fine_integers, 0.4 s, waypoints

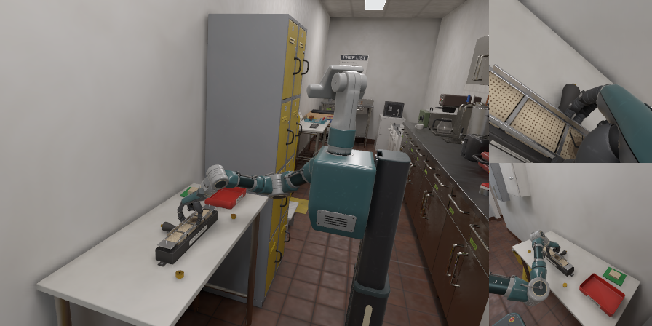R 576 -66 77, 0 -3 -100, 100 0 0, 50, tips 15 15 124, 24 80 125, 6 80 125, -10 41 61, -21 40 55. Base. Camera 22 953 665, 31 -91 -28, -94 -34 6
57583,-6648,7673,22103,22075,-328,5016,1497,1502,12428,2404,8013,12532,616,8021,12501,-1006,4060,6059,-2101,3973,5502,0,0,0

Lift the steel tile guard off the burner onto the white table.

57639,-6618,9026,22109,22065,-321,3550,1703,4454,11722,2288,6533,12330,561,6445,12103,-1007,4110,5787,-2112,4061,5271,7,9,2
